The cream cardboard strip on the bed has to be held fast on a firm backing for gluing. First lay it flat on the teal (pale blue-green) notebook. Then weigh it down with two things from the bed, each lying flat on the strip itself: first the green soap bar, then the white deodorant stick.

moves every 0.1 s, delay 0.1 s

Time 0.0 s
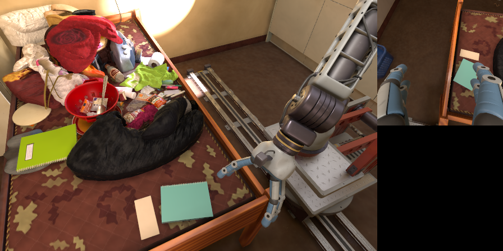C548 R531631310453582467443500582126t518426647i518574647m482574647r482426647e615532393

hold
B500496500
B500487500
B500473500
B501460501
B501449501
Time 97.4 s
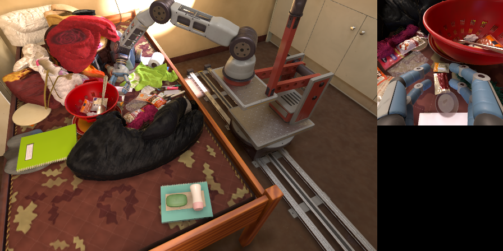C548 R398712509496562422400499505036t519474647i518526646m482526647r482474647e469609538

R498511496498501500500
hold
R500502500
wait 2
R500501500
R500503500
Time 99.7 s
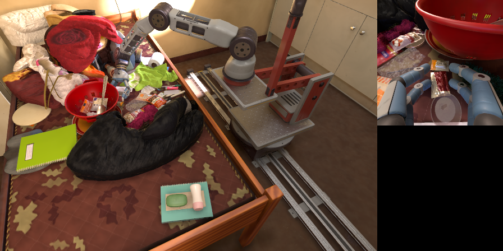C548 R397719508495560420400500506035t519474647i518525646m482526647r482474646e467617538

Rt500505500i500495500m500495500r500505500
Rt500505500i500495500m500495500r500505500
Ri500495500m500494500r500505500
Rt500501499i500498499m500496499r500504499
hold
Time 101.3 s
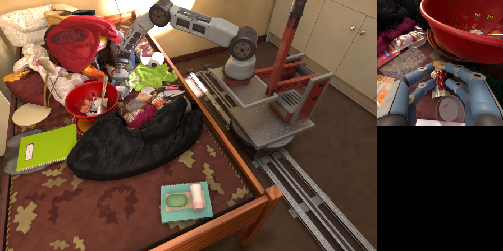C548 R398717508495564424400497505019t519482646i518517646m482518647r482482646e468611536

R502487504508498503500
R502489505507497502500
R502492505505498501500
R501495503503499500500
R500498501502500500500
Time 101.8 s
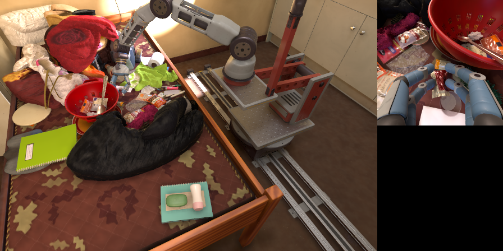C548 R400711510494573432400492500019t519482646i518517646m482518647r482482646e471601534

hold
hold
hold
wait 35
R499500502500499500500
R498500504501497500500
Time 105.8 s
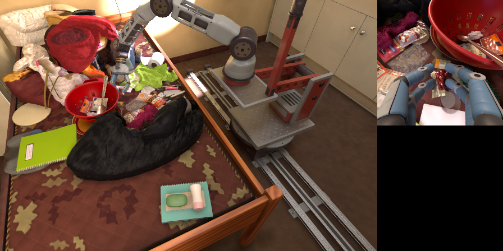C548 R400710510494574433400492500019t519482646i518517646m482518647r482482646e471600533

R496500507503495500500
R494499509504493499500
R491499512505491498500
R489499516506489498500
R487499519506487498500
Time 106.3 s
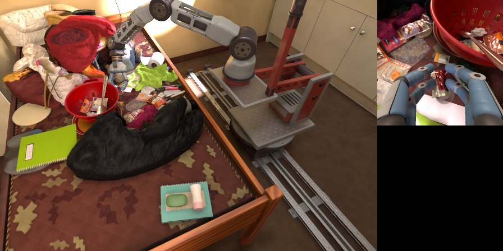C548 R397710515503578438401494488019t519482646i518517646m482518647r482482646e469604534

R486499520506486498500m500499499
R485500522506485499500
R485500523507486499500
R486503523506488500500
R488505520505490501500
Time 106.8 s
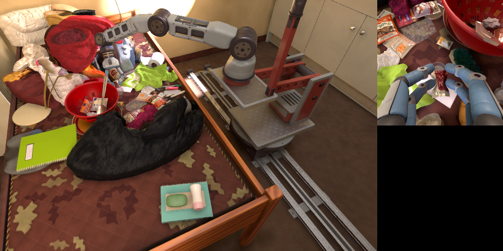C548 R390710527519584450407500463019t519482646i518517646m482519646r482482646e465624535

R492511514503494502500
R497517506502497501500
R500514499
R502508494
R503500492
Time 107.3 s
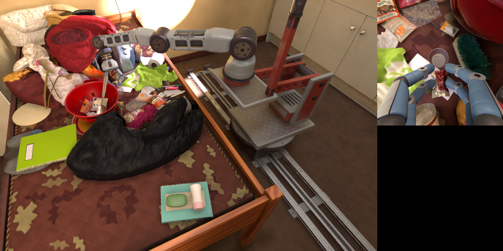C548 R388716531522587455410500456019t519482646i518517646m482519646r482482646e464647535

R505500492
R505500492
R505499492
R504500492
R504500493
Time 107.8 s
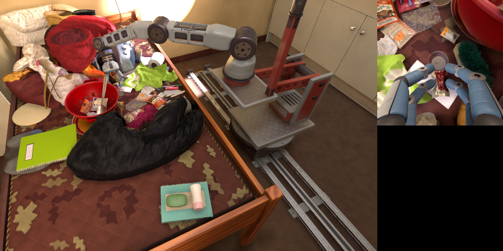C548 R390716527522587455410500456019t519482646i518517646m482519646r482482646e464632533

R503500496
hold
hold
hold
hold
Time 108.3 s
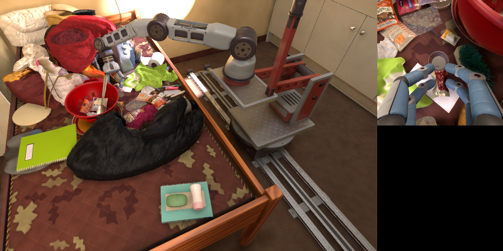C548 R391716526522587455410500456019t519482646i518517646m482519646r482482646e464628532

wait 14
R499497501
R498493502499500500500
R499489501497502499500
R502488497495505498500
R504489492494507499500
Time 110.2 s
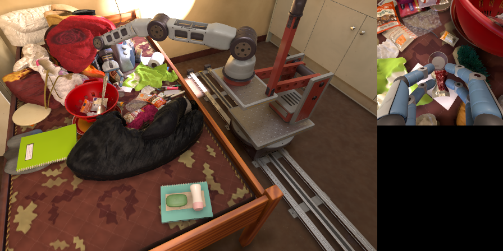C548 R391713526522586454410500456019t519482646i518517646m482519646r482482646e464629533

R507492489493509501500
R508497487493511502500
R509500485493513503500
R509502483492513503500
R509501484492512503500
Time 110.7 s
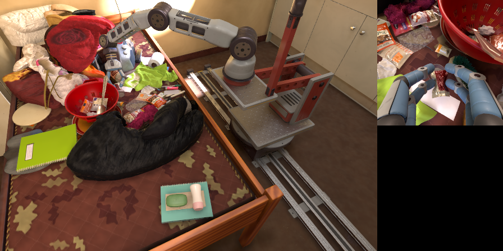C548 R394710520511580441404494473019t519482646i518517646m482519646r482482646e467614535

R508502486492511502500
R508502486493510501500
R506504486495508501500
R504507486498506500500
R502509488501505500500
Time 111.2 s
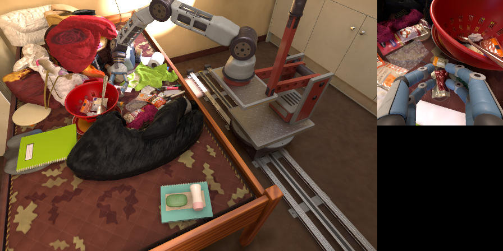C548 R397711511496572430401488493019t519482646i518517646m482519646r482482646e469605535

R501510491502503499500
R501509495502501500500
R500508498502500500500t500501500i500499500m500498500r500502499
hold
hold
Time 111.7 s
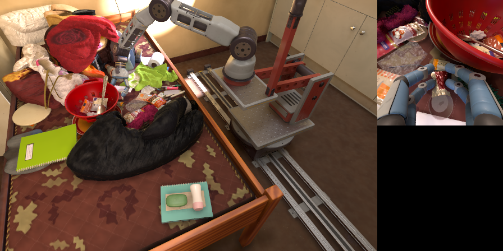C548 R398716507493573432401488497019t519482646i518517646m482519646r482482646e469604532

hold
hold
hold
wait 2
R500501500
hold
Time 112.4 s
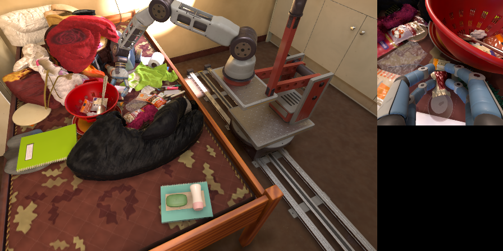C548 R398716507493574433401489497017t519483646i518517646m482519646r482482646e469605532

hold
R500495501
R501491502499501500500
R502485506499503499500
R502484511499504498500
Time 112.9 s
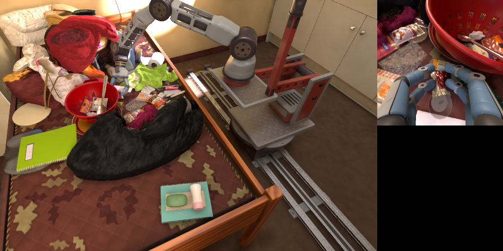C548 R398714508493573432401489498017t519483646i518517646m482519646r482482646e469603532

R501487518500507497500
R500494524500510495500
R499497531500513494500
R500499534501514493500
R502500533502514495500
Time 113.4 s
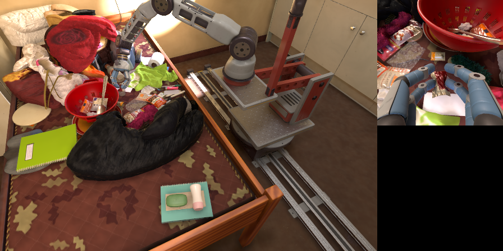C548 R398709520487574434401497515017t519483646i518517646m482518646r482482646e473599538

R504502529502512497500
R505508522502509499500
R503513513502506500500
R501512503
R499509496
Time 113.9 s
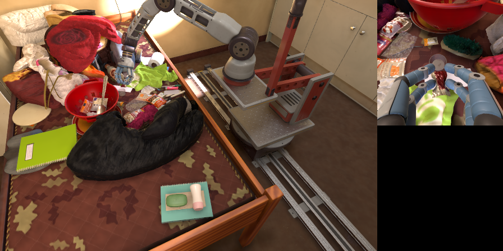C548 R399713531479576439405499532017t519483646i518517646m482518646r482482646e475598544

R498504492
R498501491
R499499492
R499500492
hold
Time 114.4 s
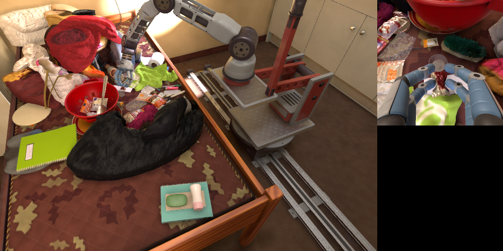C548 R399714528479577439405499532017t519483646i518517646m482518646r482482646e474599542

hold
hold
hold
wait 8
R500497502
R501493503
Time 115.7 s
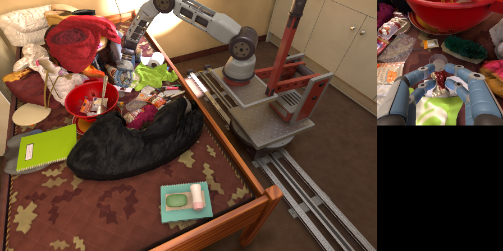C548 R399714527479577439405499532017t519483646i518517646m482518646r482482646e474598542

R500489500499497500500
R499487494498494500500
R499490486498491502500
R499495479498488505500
R500500472497487507500
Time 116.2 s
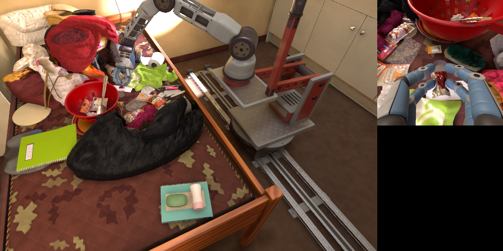C548 R399709524484575436403498522017t519483646i518517646m482518646r482482646e474597541

R500502470497487508500
R499504472498488506500
R498506476499490504500
R498508482501492502500
R499510488502494500500
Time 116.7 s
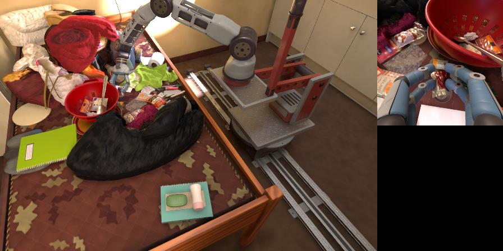C548 R398711510490571430401488502017t519483646i518517646m482518646r482482646e471600535

R499510493502497499500
R499507497502499500500
R499503500
hold
hold
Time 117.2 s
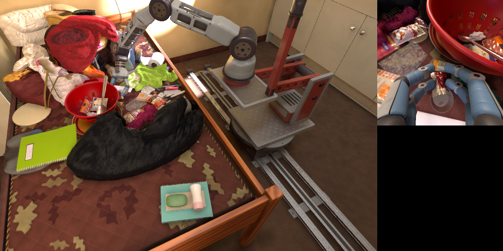C548 R398714507493573432401488497017t519483646i518517646m482518646r482482646e469603532

hold
hold
hold
hold
hold
hold
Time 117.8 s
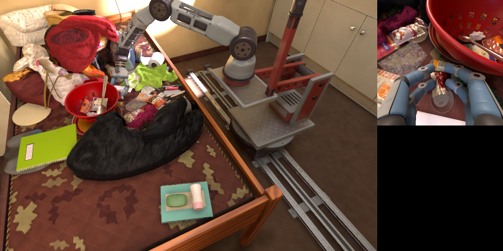C548 R398714507493573432401488497017t519483646i518517646m482518646r482483646e469603532

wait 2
Rt500499500i500501500m500499499r500501500
Rt500494501i500506501m500504500r500495501
Rt500489501i500511501m500510500r500490501
Rt500488501i500512501m500511501r500488501
Rr500491500
Rm500504500
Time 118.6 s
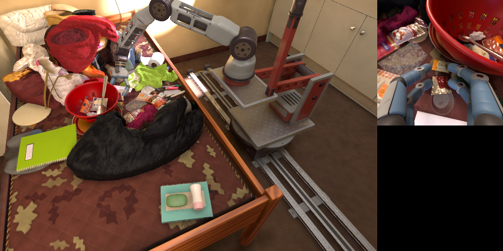C548 R398714507493573432401488497036t519474647i518525646m482526646r482475647e469603532

Rt500499500
hold
hold
hold
hold
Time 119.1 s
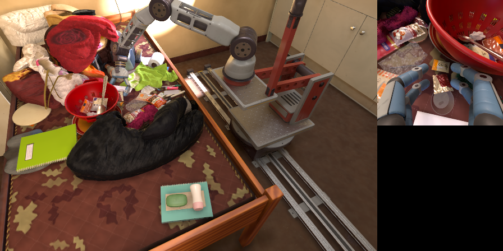C548 R398714507493573432401488497043t519470647i518529647m482530647r482470647e469603532

hold
hold
hold
hold
hold
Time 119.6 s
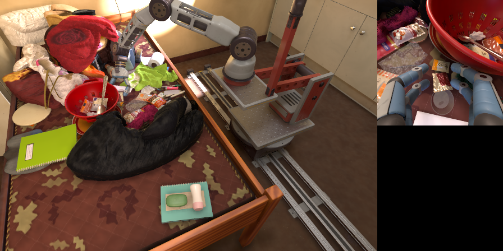C548 R398714507493573432401488497043t519470647i518529647m482530647r482470647e469603532

hold
hold
R500498501
R500495503500501500500
R501490506
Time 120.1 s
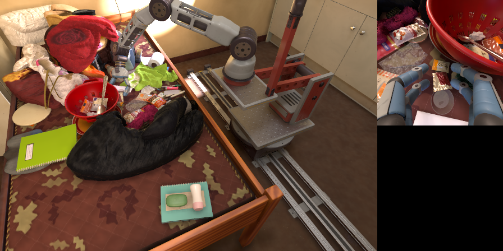C548 R398714508493573432401488497043t519470647i518529647m482530647r482470647e469603532

R502484509499501500500
R506478513500502500500
R513475517503503501500
R518470517506504502500
R521466515509505503500
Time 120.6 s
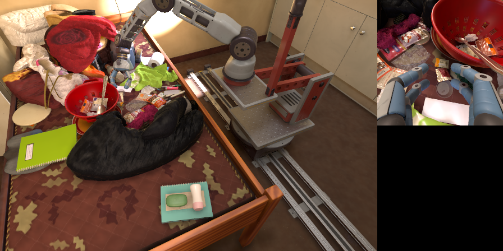C548 R402704514490575434401487501043t519470647i518529647m482530647r482470647e474594535

R521462511512505503500
R519461506513505504500
R515465502512504504500
R511471501511503504500
R508479501508503503500
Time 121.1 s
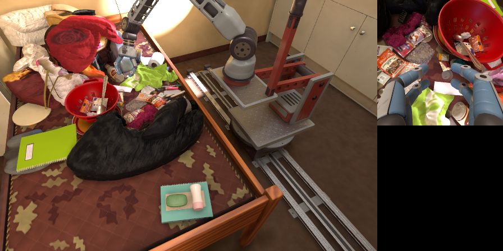C548 R410685518479585452402479506043t519470647i518529647m482530647r482470647e489569530

R505486501505502502500
R502493500503501501500
hold
hold
hold
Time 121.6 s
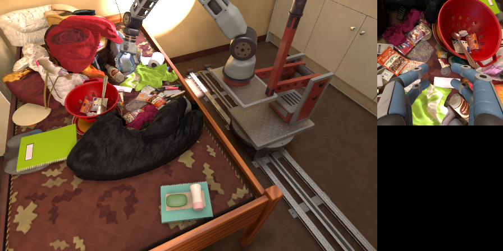C548 R412680519475588459403476507043t519470647i518529647m482530647r482470647e496561526

hold
hold
hold
hold
hold
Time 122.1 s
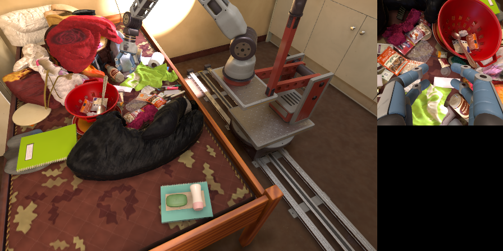C548 R412680519475588459403476507043t519470647i518529647m482530647r482470647e496561526

hold
hold
hold
hold
hold
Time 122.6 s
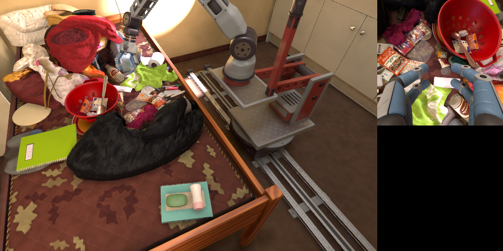C548 R412680519475588459403476507043t519470647i518529647m482530647r482470647e496562526

done
